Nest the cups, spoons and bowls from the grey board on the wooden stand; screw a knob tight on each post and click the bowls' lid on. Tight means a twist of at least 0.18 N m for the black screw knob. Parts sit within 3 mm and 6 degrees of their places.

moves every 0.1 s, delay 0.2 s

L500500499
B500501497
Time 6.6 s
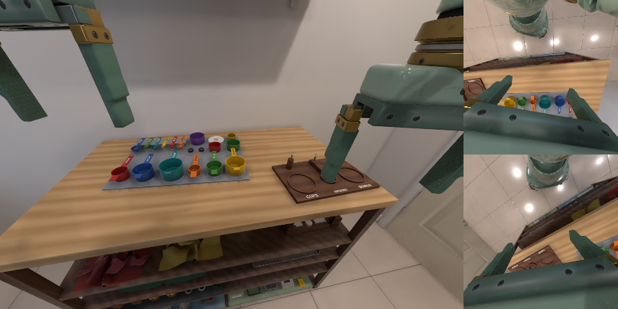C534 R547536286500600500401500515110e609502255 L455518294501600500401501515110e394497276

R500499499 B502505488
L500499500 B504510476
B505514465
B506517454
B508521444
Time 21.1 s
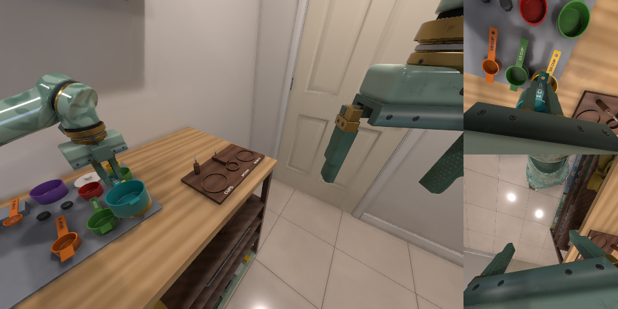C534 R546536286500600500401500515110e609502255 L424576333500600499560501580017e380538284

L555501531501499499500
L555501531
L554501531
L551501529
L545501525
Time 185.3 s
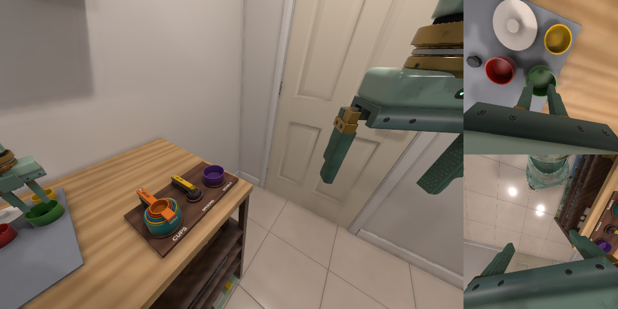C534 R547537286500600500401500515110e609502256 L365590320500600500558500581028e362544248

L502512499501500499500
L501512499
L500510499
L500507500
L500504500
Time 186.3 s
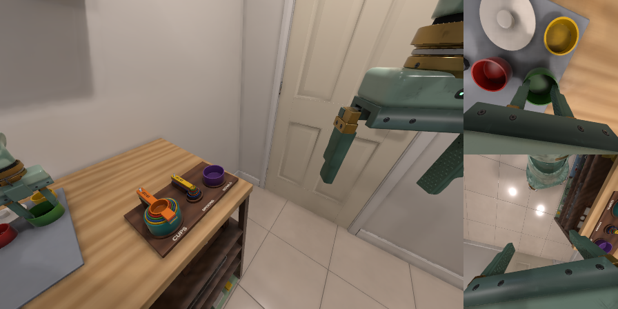C534 R547537286500600500401500515110e609502256 L366598320501600501558499581041e362545248

L500490500
L500481500
L500474499
L501474499
L500482500
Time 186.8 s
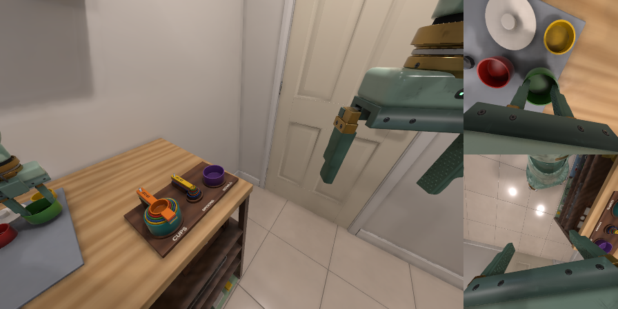C534 R547537286500600500401500515110e609502256 L366593320501600501558499581041e362544248

L500493500
hold
hold
hold
L504488501500500501500
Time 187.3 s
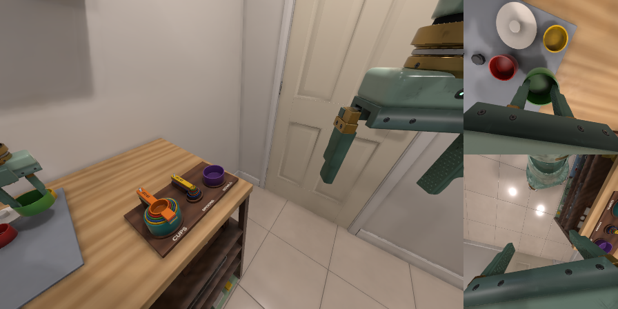C534 R547537286500600500401500515110e609502256 L366586320501600501558499581041e362544249

L510476503
L522468506499500501500
L534466510
L546476514
L554490516
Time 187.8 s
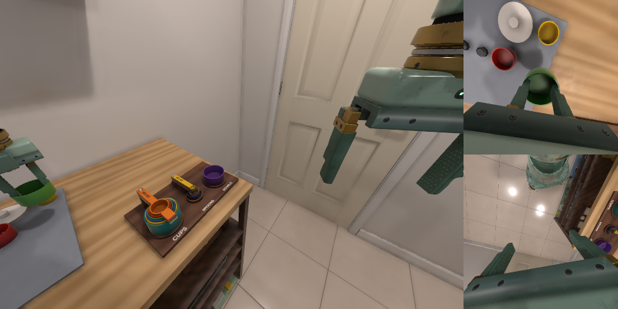C534 R547537286500600500401500515110e609502256 L375574323500600500558500581041e364543256

L556498517
L558500517e514496532
L557500517e518496534
L557499517e521495535
L558501517
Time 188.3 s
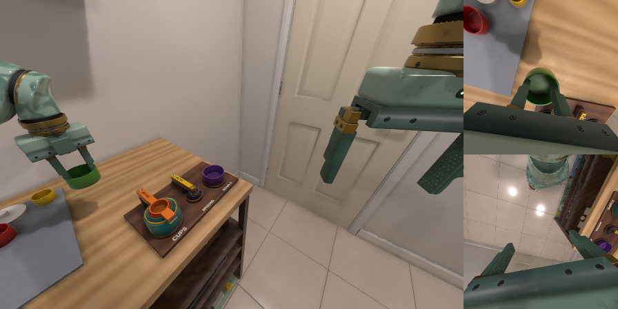C534 R547537286500600500401500515110e609502255 L404571332499600500558501581041e372541273

L558500517
L557500517e531495535
L557500517e535494534
L557501517
L557503518
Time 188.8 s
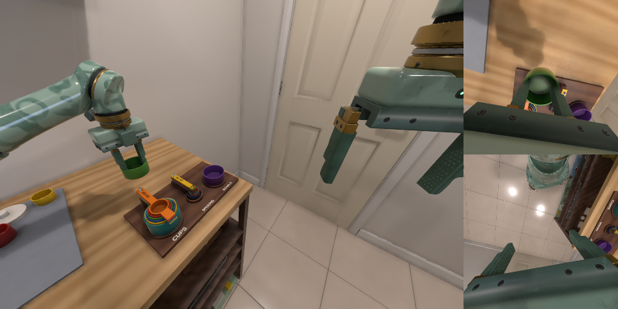C534 R547537286500600500401500515110e609502255 L436572342499600499558501581041e388539292

L556507518
L556510518
L557511517
L554512517
L548515515
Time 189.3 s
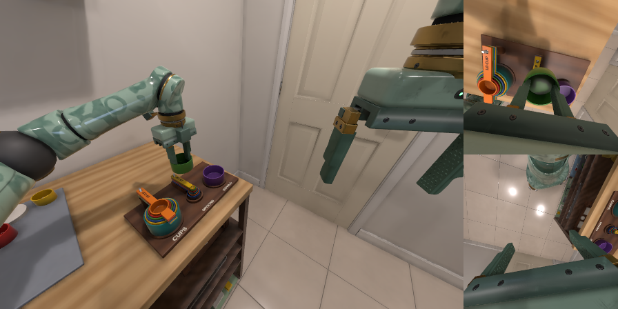C534 R547537286500600500401500515110e609502255 L463575350499600499558501581041e407539305

L539517513
L526517509
L515515505
L506509503
L502503501
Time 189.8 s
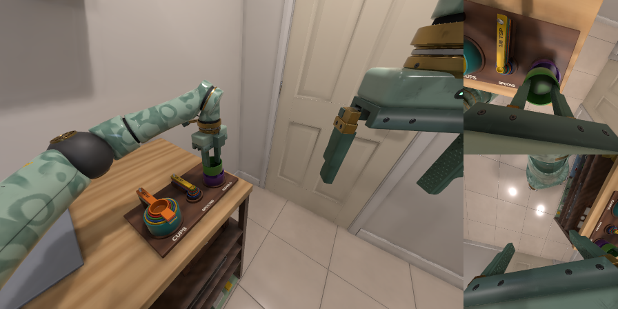C534 R547537286500600500401500515110e609502255 L484584356499600499558501581041e429543311

hold
hold
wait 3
L497500502
L495500503
L495499503
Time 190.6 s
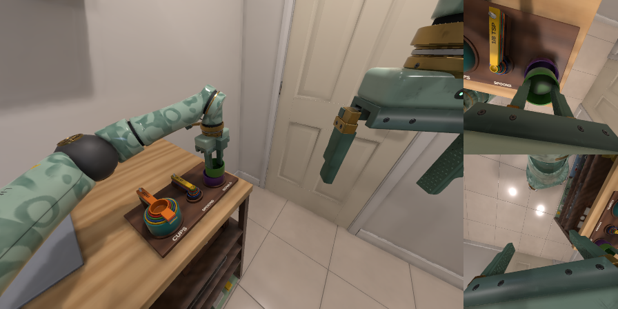C534 R547537287500600500401500515110e609502256 L485585357499600500558500581041e431544312

L496499502
L498503500
L499507499
L500511500
L500514500
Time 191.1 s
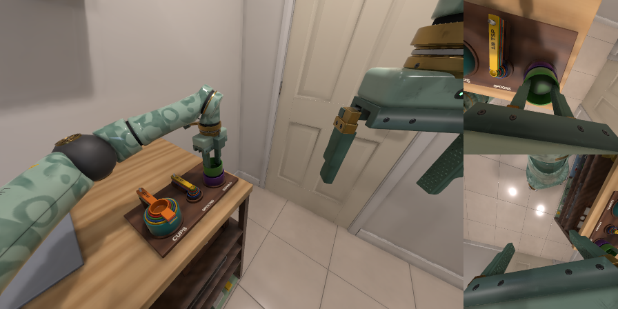C534 R547537287500600500401500515110e609502256 L483587358499600500558501581041e430545311

L500515499
L500514499
L500508500
hold
L500500499
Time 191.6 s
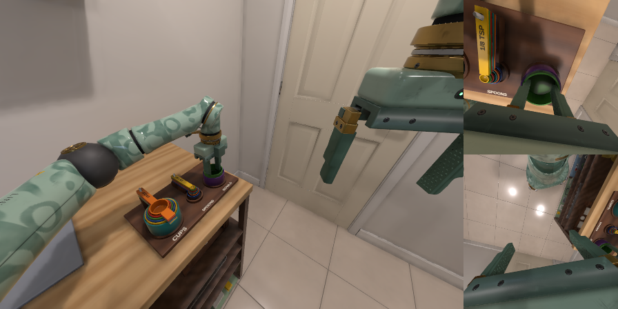C534 R547537286500600500401500515110e609502255 L483594358499600500558501581041e430549311

hold
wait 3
L501500499
L501501498
L501502499
L500502500
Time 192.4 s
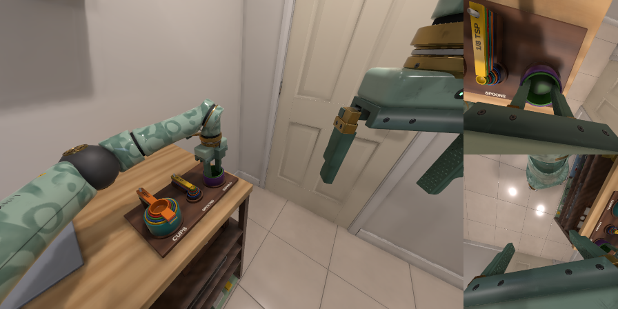C534 R547537287500600500401500515110e609502256 L484595358499600500558501581041e430550311

hold
L500500499
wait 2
L500500499500500500490
L500500499500500500490
L500499500500500500497
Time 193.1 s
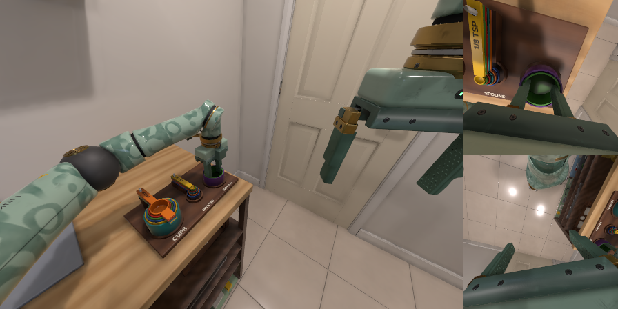C534 R547537287500600500401500515110e609502256 L484596358499600500558500581031e430551311

hold
L500497499
L499492499
L499486499
L500481499
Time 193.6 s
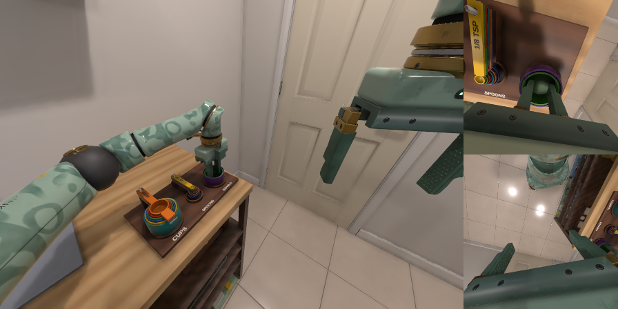C534 R547537286500600500401500515110e609502255 L484594358499600500558500581028e429550311

L500475499
L499468500500500499500
L488468495
L469474486e468490494
L453483480500500500491e451497488
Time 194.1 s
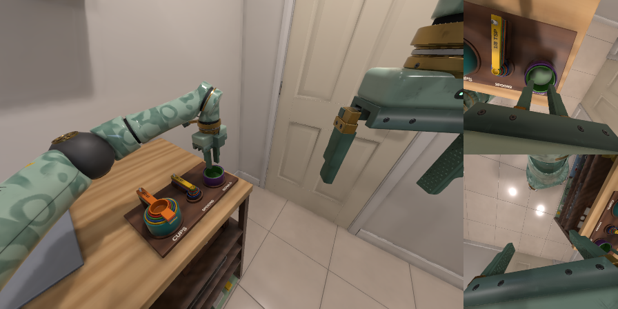C534 R547537287500600500401500515110e609502256 L482580357500600500558500581028e428541311

L444492477e445502483
L441498474
L441501473
L442501474
L441501474
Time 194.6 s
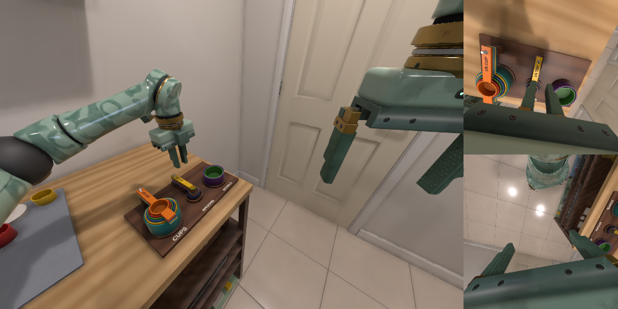C534 R547537286500600500401500515110e609502256 L454576346501600501558499581019e400542301

L441501474
L441501474
L442501475
L442501474
L442501474
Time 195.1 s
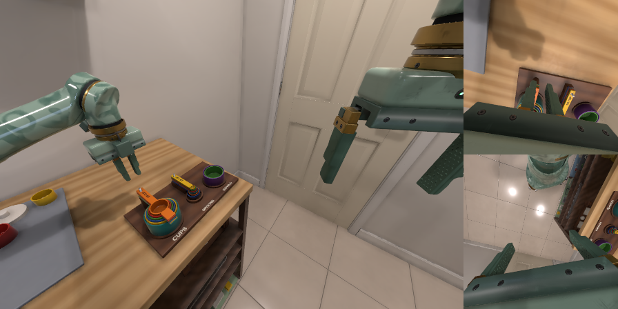C534 R547537286500600500401500515110e609502256 L422576333501600501558499581019e376542280

L441501475
L441501475
L442501475
L442501475
L442500475
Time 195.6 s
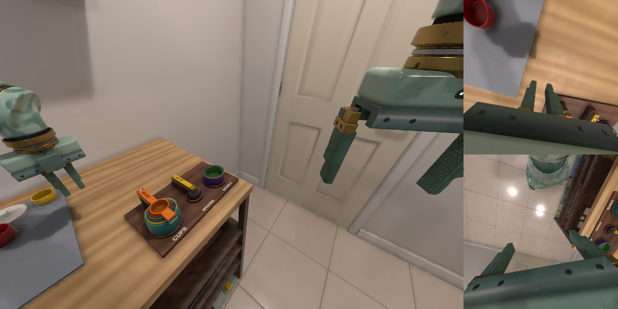C534 R547537286500600500401500515110e609502256 L394577321501600500558499581019e366543260

L443504475
L443512476
L449520478
L459527482e499506477
L470526487
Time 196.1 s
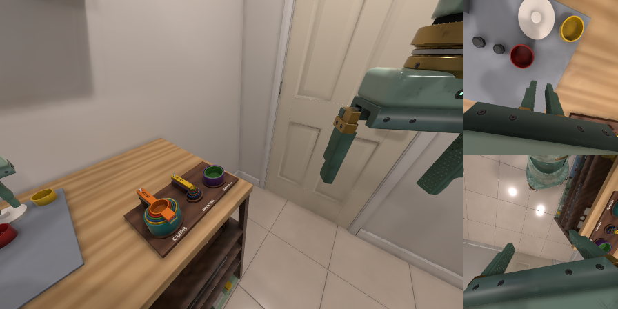C534 R547537287500600500401500515110e609502256 L364581308501600500558499581019e361543239

L479521491
L487513494
L494505497
hold
L500500500
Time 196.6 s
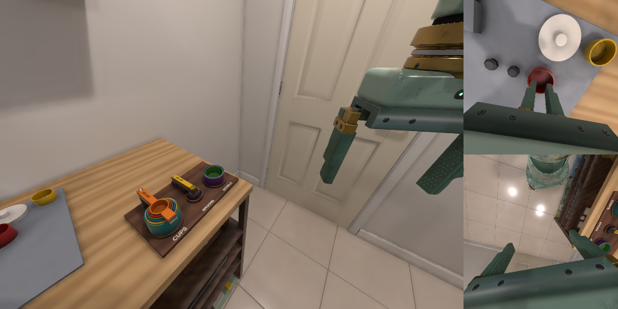C534 R547537287500600500401500515110e609502256 L351591303501600500558500581019e361545232

hold
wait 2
L501504500501500500500
L501510501
L501513501
L501512500
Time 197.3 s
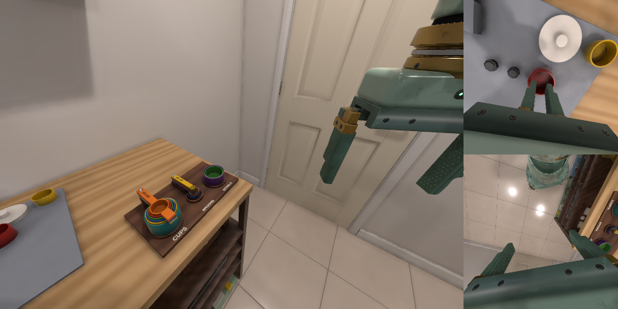C534 R547537287500600500401500515110e609502256 L351593303500600500558499581019e361546231

L500510499
L500507499
L500504500
L500502500500500501516
L500500500
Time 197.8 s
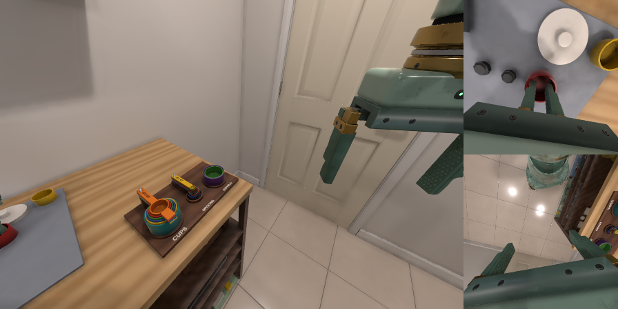C534 R547537287500600500401500515110e609502256 L352598303501600500558499581019e361546231

L500499499
hold
L500497500
L500490500
L500483499
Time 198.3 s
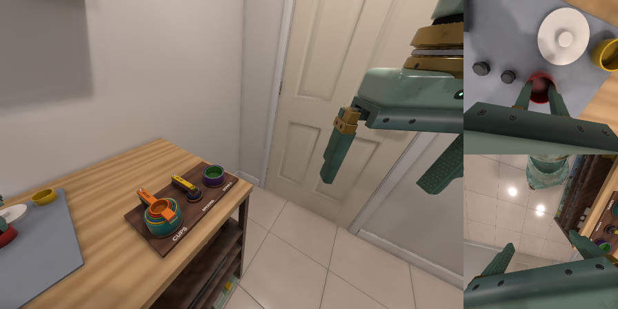C534 R547537287500600500401500515110e609502256 L352598303500600500558500581032e361546231

L500477499
L500476499
L500483500
hold
hold
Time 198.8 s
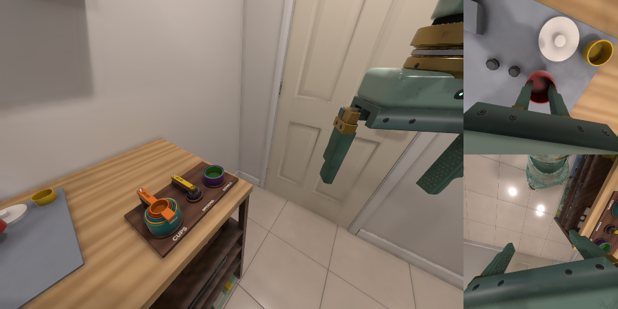C534 R547537287500600500401500515110e609502256 L351588303500600501558500581032e361544231

hold
hold
L503486500
L507473502e500497506
L518464507e500497514
L531463512e501493521
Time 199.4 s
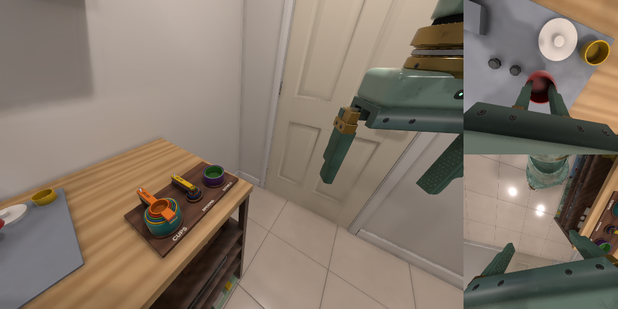C534 R547537287500600500401500515110e609502256 L352584303500600500558500581032e361543233

L545475518
L555491522
L559498524
L559499524
L558500523
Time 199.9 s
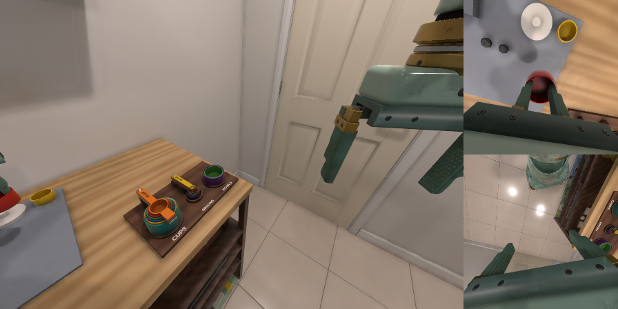C534 R547536286500600500401500515110e609502255 L374572312500600501558500581032e362542246

L560500524e512502544
L559499524e516500544
L559499524500500499500e520499545
L559500523e525496546
L558499524e528493544
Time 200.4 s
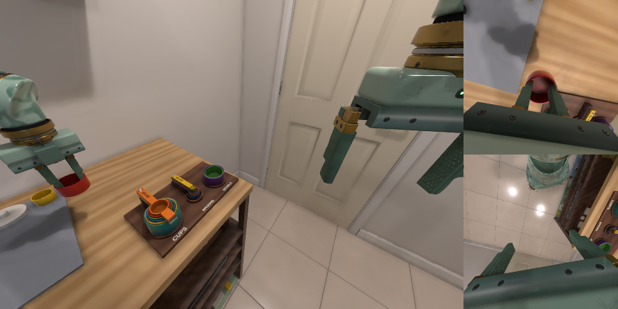C534 R547537287500600500401500515110e609502256 L405572325500600500558500581032e370543271

L558499524e532493542
L559499523
L559501524e540494539
L559503524e543495536
L559506525
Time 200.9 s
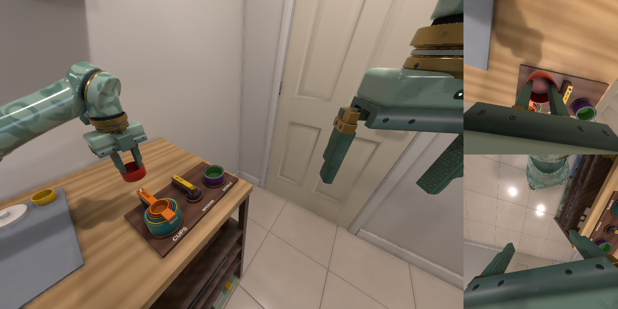C534 R547537287500600500401500515110e609502256 L434572336500600500558500581032e384541289

L558509524
L557511523
L556512523
L551515521
L542518517
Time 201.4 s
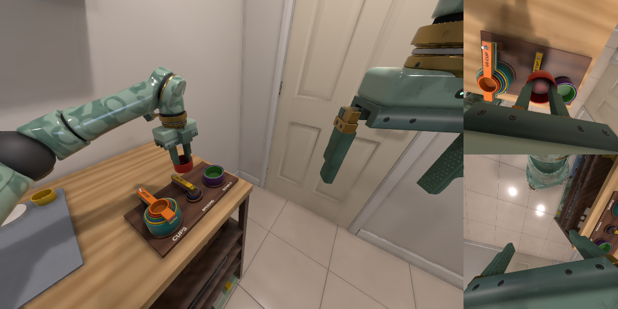C534 R547537286500600500401500515110e609502256 L468576350500600499558501581032e416540308

L528518512
L517516508
L507510504
L502503501
L500500500
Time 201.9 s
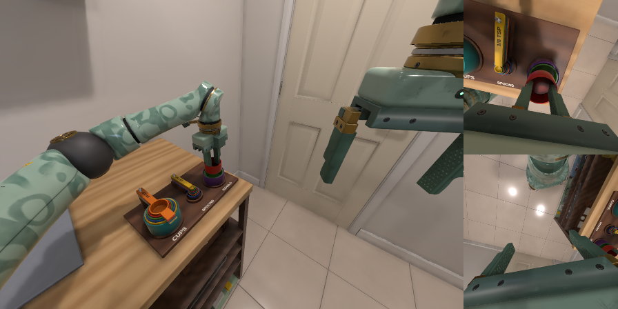C534 R547537286500600500401500515110e609502255 L485585357500600500558500581032e431544311

hold
hold
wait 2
L497501501
L496503502500499500500
L496503502
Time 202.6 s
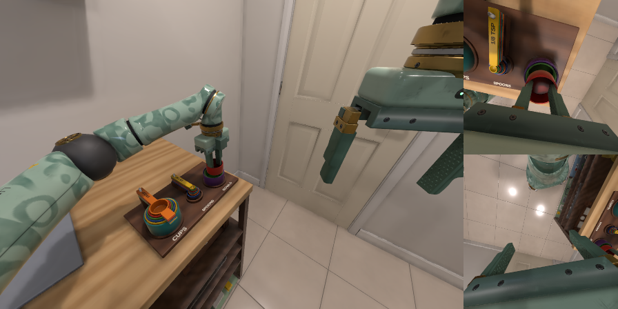C534 R547537286500600500401500515110e609502256 L485585357500600500558500581032e430544311

L497502501
L498504500
L500506500
L500510500
L500513499
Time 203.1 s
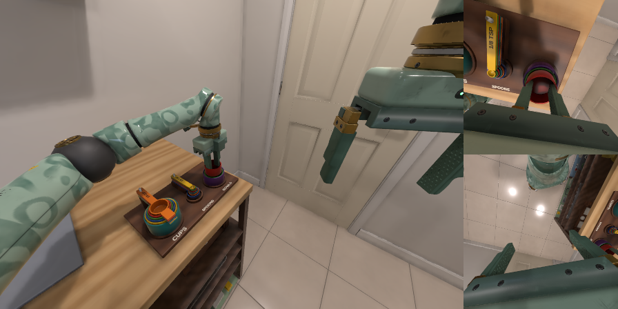C534 R547537286500600500401500515110e609502256 L483588358500600500557500582032e430546311

L500514499
L500512499
L500507500
L500503500
hold
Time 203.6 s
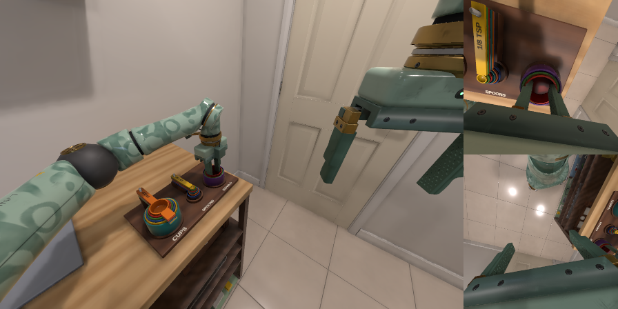C534 R547537286500600500401500515110e609502255 L483594358500600500557500582031e429549311

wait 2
L500499499
L501499498
L501501498500501500500
L500502499
L500502500
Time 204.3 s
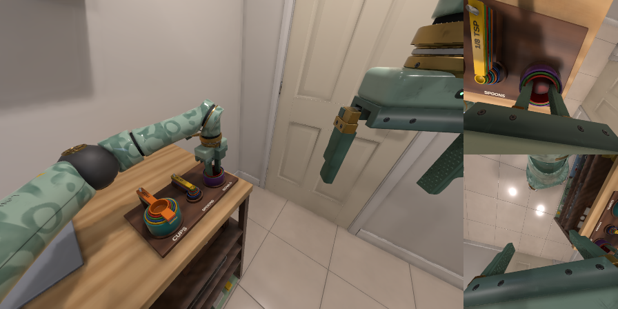C534 R547537286500600500401500515110e609502256 L484595358500600500558500582031e429550311

hold
L500500499
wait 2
L499500500500500500490
L499500500500500500490
L500500499500500500490
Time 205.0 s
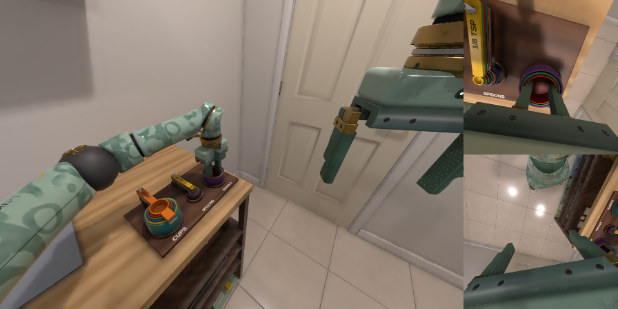C534 R547537286500600500401500515110e609502256 L484596358500600500558500581031e429550311

L500499499500500500497
L500497499
L500493500
L500487500
L500481499
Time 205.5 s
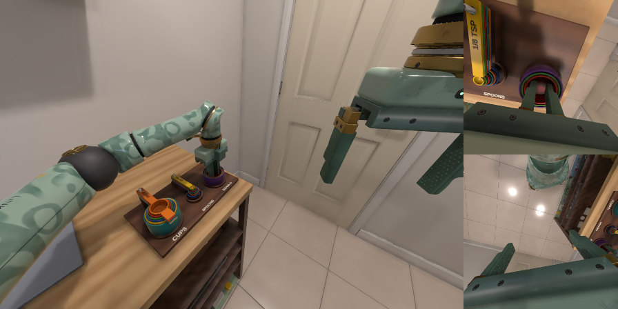C534 R547537286500600500401500515110e609502255 L484595358500600500558500581018e429550311

L497477498
L491474498
L478477496500500500494
L459486493
L444494490
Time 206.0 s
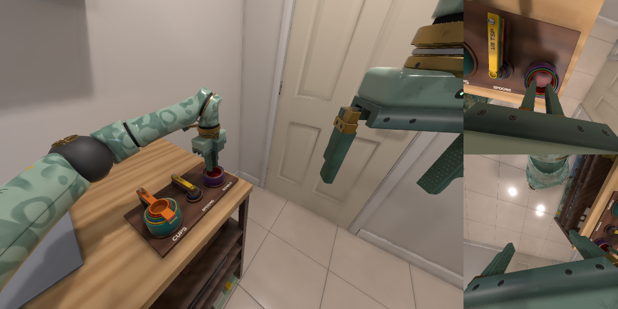C534 R547537286500600500401500515110e609502256 L482586358500600500558500581018e428544311

L439499489e449505482
L438501488
L439501489
L438501489
L437501489
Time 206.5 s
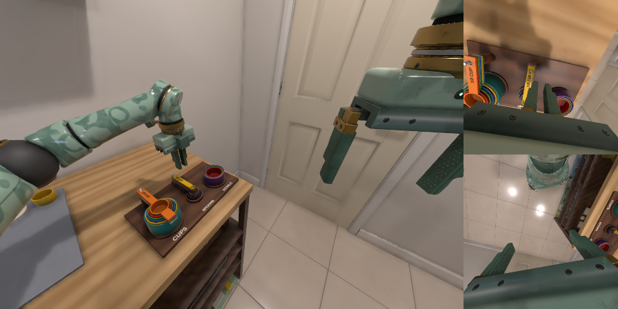C534 R547537287500600500401500515110e609502256 L451582353501600501558499581012e399544301

L438501488
L438500488
L439500489
L439500489
L439500489
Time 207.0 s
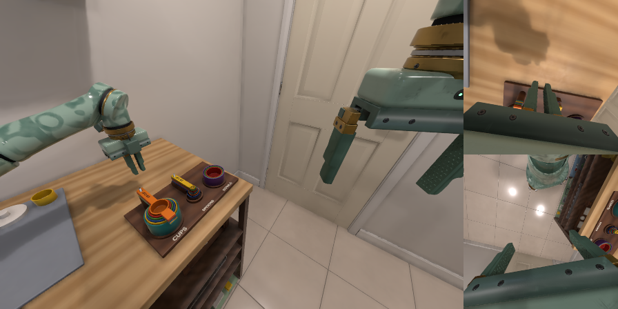C534 R547537287500600500401500515110e609502256 L421583348501600501558499581012e383543288

L439500490
L439501490
L439500489
L440501489
L440505490
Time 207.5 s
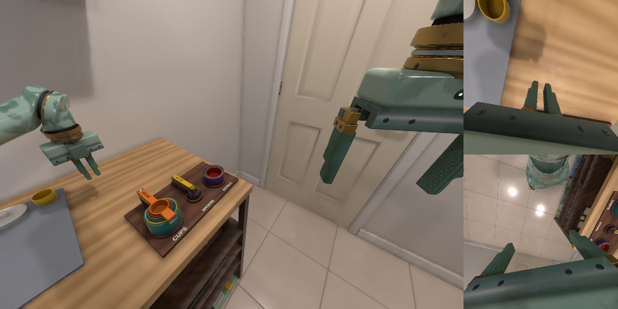C534 R547537287500600500401500515110e609502256 L388583342501600500558500581012e371543273

L442510491
L450516492
L461518493
L473515495
L483510497
